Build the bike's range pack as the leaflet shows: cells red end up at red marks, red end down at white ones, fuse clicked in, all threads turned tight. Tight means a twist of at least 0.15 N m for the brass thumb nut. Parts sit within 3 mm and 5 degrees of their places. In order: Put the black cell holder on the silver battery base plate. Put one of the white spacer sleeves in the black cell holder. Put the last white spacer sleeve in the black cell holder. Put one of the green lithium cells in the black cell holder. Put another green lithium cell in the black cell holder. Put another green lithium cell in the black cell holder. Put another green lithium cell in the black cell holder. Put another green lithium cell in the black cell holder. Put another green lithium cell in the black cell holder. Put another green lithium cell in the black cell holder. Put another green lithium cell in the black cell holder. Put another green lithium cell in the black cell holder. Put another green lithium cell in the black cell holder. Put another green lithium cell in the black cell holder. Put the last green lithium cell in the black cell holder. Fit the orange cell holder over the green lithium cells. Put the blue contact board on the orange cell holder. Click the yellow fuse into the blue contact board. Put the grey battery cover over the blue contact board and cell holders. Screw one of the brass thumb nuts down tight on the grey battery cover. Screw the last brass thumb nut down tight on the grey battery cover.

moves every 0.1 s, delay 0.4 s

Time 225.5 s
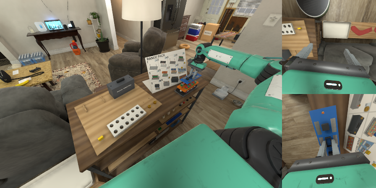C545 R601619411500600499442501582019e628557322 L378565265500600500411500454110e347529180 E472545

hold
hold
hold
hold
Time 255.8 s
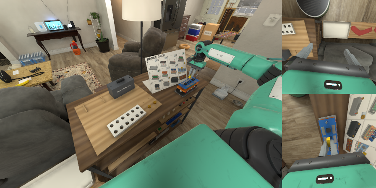C545 R598616408500600499442501581011e629558321 L378565265500600500411500454110e347529180 E472545

R499502499500500500500
hold
hold
hold
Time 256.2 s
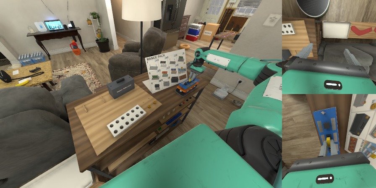C545 R602627411501600499442501582011e628559323 L378565265500600500411500454110e347529180 E472545

hold
R498499498
hold
R499498498
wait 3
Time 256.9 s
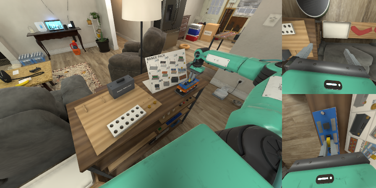C545 R602627411501600499442501582011e627559323 L378565265500600500411500454110e347529180 E472545

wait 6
R500499499501500499500
R500499499502500498500
R500500499
R499502499501500499500
R499503499
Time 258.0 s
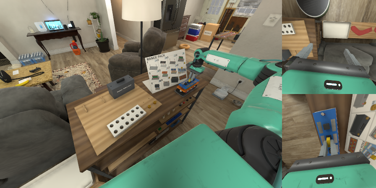C545 R601627411501600499442501582011e628559323 L378565265500600500411500454110e347529180 E472545

R500504499
R500505499
R500505499
R500507498e497497503
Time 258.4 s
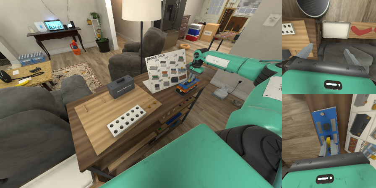C545 R601628411503600501442501582011e628559322 L378565265500600500411500454110e347529180 E472545

R500509498
R500510498
R500511498
R500511498
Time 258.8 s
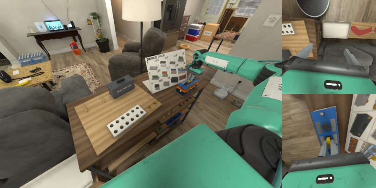C545 R602629411504600502442501582011e628559323 L378565265500600500411501454110e347529180 E472545

R500513498
R500500499
hold
hold
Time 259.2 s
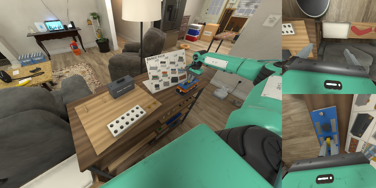C545 R602630411504600502442501582011e627559324 L378565266500600500411501454110e347529180 E472545

hold
hold
hold
R499497498
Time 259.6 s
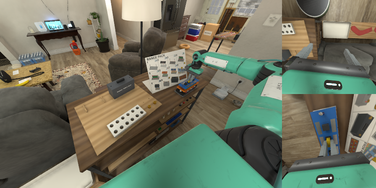C545 R601630411504600501442502582011e627558323 L378565265500600500411500454110e347529180 E472545

R499495498
R499494498
hold
hold
hold
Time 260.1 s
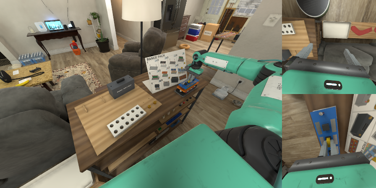C545 R601630411504600501442501582011e627559323 L378565265500600500411500454110e347529180 E472545

R499501498
R499503498500500500513
hold
hold
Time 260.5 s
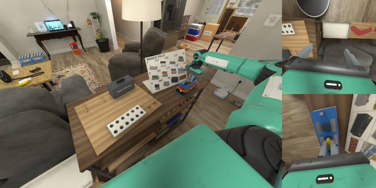C545 R601629411504600501442501582011e628559323 L378565265500600500411500454110e347529179 E472545

R500499499
R500497499
R498487499
R493476499
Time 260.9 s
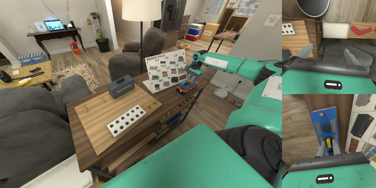C545 R601630411504600501442501582024e628559323 L378565265500600500411500454110e347529180 E472545

R479472498
R463474497500499501503
R452478497
R448483496499499500500e483487517
R447485496
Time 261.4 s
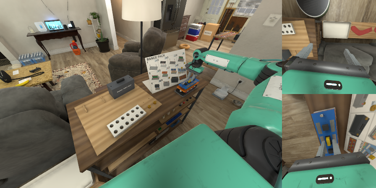C545 R600625411503600501442501582024e628558323 L378565265500600500411500454110e347529180 E472545

R446485497500499500500
R447486496500499501500
R447486496500499501503
R447486496500499501500
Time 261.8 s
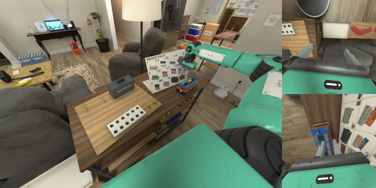C545 R581616410503600501441501581027e623554328 L378565265500600500411500454110e347529180 E472545

R446486497e469486521
R446487497500499501500e466485521
R446488497
R446491496500499500500
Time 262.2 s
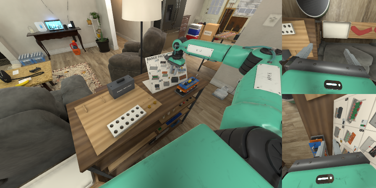C545 R557610409502600501440501580030e614550336 L378565265500600500411500454110e347529180 E472545

R446492496500499500503
R446494497500499501500
R446496497500499501504e457493515
R446497497500499501500e454493514
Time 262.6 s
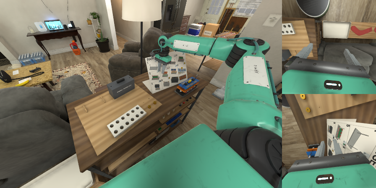C545 R533605409502600501439500579030e600544344 L378566265500600500411500454110e348529179 E472545

R445497496
R445499496500499501500
R446500497500499501503
R446501497500499501500
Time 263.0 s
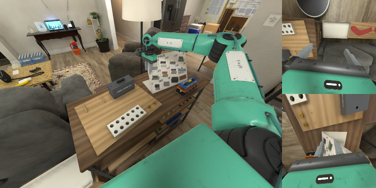C545 R509603408502600500438501579034e583541352 L378565265500600500411500454110e348529179 E472545

R446502497
R448506497501499501500
R454511497e450508500
R469516498500499501500e465508498
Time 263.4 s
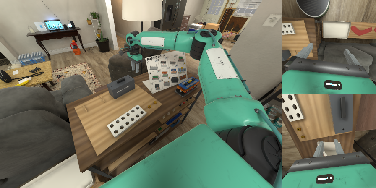C545 R488602407501600500437501578037e563540357 L378565265500600500411500454110e348529179 E472545

R485517499e480511500
R497511499
R501503500
hold
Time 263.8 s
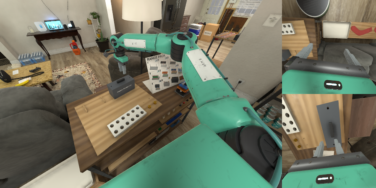C545 R462605406500600500436500577037e541543357 L378565265500600500411501454110e348529179 E472545

hold
R501499499
hold
R503499499
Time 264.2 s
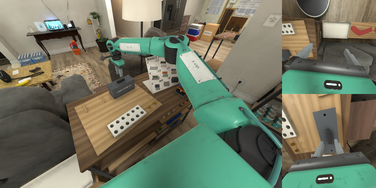C545 R458610406500600500436500577037e537546357 L378565265500600500411501454110e348529179 E472545

R504499500
hold
hold
hold
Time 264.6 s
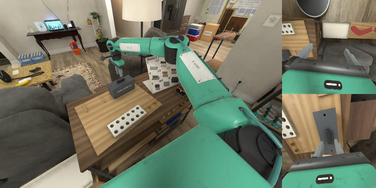C545 R458610406500600500436500576037e537546357 L378566265501600500411501454110e348529179 E472545

R501511499
R501522498501500499500
R501526499
R501522499
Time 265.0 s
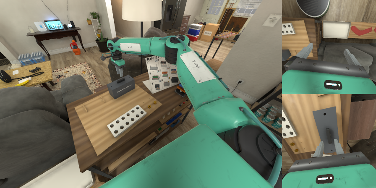C545 R458610406500600500436500576037e537546357 L378566265501600500411501454110e348529179 E472545

R502519499
R502516499
R501509499
hold
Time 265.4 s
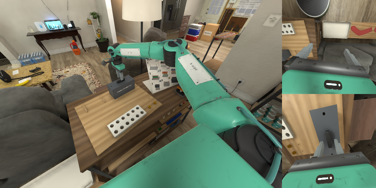C545 R458620406501600501436500577037e537549358 L378566265501600500411501454110e348529179 E472545

hold
R501499499500500500470
hold
hold
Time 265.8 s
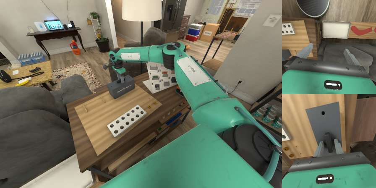C545 R458625406501600501436500576037e536553358 L378566265501600500411501454110e348529179 E472545

hold
hold
hold
R502487500
R503475498
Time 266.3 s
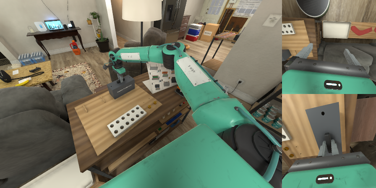C545 R458625406501600501436500576016e536553358 L378566265501600500411501454110e348529179 E472545

R510467492
R520467485
R530468479
R537471473500501500500e543479497
R541475470e546482495
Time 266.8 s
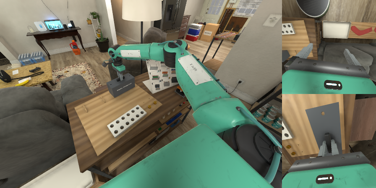C545 R459621406501600501436500576016e537550358 L378566265501600500411501454110e348529179 E472545

R542477470499501500500e546486493
R543478472499501500500e546489491
R545479475e546493489
R549482480500501500500e548495486
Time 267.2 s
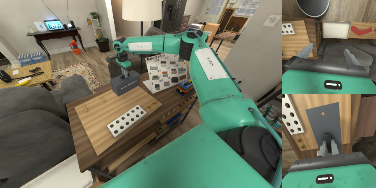C545 R472606395501600502436499577016e553541357 L378565265501600500411501454110e348529179 E472545

R552484487
R553486495499501500500
R553489503
R553492510500501500500
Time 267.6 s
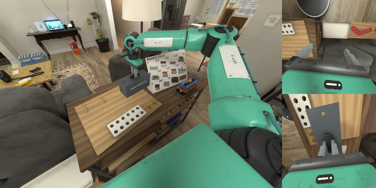C545 R490598384500600501437499577016e575536353 L378565265501600500411501454110e348529179 E472545

R553493514e533508483
R552494516500501499500e530507483
R552494516e528509483
R552494516500501500500e526510483
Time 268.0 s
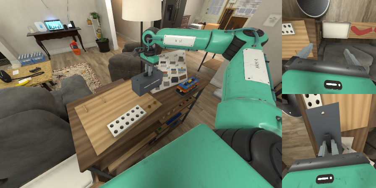C545 R513593383500600501438500578016e595537346 L378565265501600500411501454110e348529179 E472545

R552494516e523511484
R552494516500501500500e520510485
R551494515e518508485
R551494515500501499500
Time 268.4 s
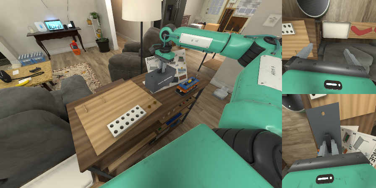C545 R535591390501600501438500579016e610541337 L378565265500600500411501454110e347529179 E472545

R551493516501501499500
R551493516501501500500
R551493516
R551494516500501500500
